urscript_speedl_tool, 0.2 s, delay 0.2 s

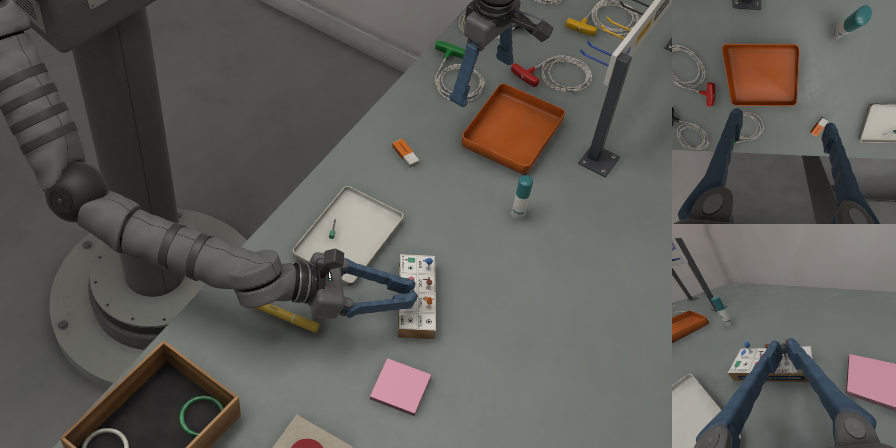R 144 1513 1017, 95 29 9, 10 -1 -99, 8. L 288 1420 1419, 0 100 0, -66 0 -75, 124. Camera 1581, 2 79 61, 100 -2 0

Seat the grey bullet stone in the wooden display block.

speedl(in_tool([-0.019, 0.000, 0.006, 0.00, 0.00, 0.00]), a=5) # right
rq_move(245) # right
speedl(in_tool([0.000, 0.000, 0.000, 0.00, 0.00, 0.00]), a=5) # left
rq_move(0) # left
